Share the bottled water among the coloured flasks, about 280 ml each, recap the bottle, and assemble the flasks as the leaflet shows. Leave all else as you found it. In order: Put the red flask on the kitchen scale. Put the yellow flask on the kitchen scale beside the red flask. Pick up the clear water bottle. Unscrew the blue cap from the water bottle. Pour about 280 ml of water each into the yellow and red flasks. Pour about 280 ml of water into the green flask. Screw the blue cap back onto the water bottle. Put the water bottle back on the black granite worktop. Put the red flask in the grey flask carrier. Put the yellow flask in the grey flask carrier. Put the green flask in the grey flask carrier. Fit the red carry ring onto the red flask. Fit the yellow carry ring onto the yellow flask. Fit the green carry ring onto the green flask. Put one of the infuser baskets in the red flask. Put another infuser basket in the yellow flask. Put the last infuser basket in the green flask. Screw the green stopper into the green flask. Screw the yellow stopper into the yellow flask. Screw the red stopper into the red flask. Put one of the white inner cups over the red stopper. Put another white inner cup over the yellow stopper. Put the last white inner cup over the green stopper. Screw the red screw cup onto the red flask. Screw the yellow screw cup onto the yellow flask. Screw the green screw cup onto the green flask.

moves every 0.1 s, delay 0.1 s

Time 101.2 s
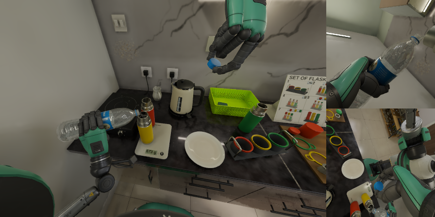C542 R532526319472591532532540414023t515527624i524565625m506566625r490543556l478542551e591499273 L436582325458500591490599496044t521483623i519421625m503426628r488423621l472420609e401589214 E510540

hold
hold
hold
hold
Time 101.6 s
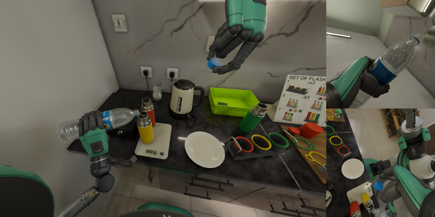C542 R532526319472591532532540414023t515527624i524565625m506566625r490543556l478542551e591499273 L436582325458500591490599496044t521483623i519421625m503426628r488423621l472420609e401589214 E510540

hold
L500503500501500496500
L500507500502500493500
L501509500503500491500
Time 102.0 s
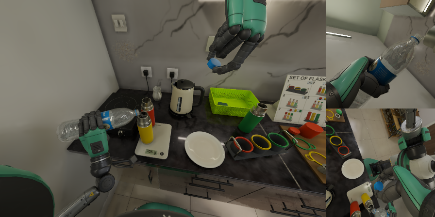C542 R532526319472591532532540414023t515527624i524565625m506566625r490543556l478542551e591499273 L436584325459500591493600497044t521483623i519421625m503426628r488423621l472420609e403591215 E510540

L501509500503500491500
L501507500502500492500
L501505500501500494500
L501503499501500496500
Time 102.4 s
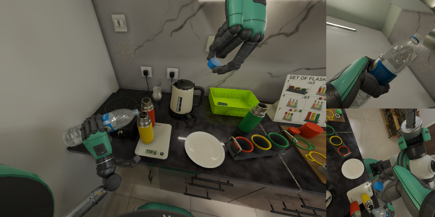C542 R532526319472591532532540414023t515527624i524565625m506566625r490543556l478542551e591499273 L437588325459501591506600501044t521483623i519421625m503426628r488423621l472420609e406594216 E510540

L501502499
L501501500500500499500
L501499500
L500494500
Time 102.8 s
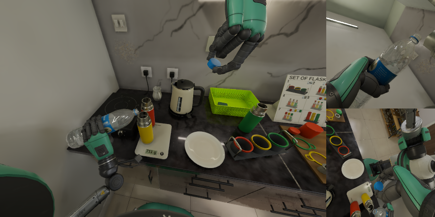C542 R532526319472591532532540414023t515527624i524565625m506566625r490543556l478542551e591499273 L437589325459501591510599503044t521483623i519420625m503426628r488423621l472421609e408595216 E510540

L500488501498500502500
L501487509495499501500
L502489518493498499500
L504494527491498498500e517514510
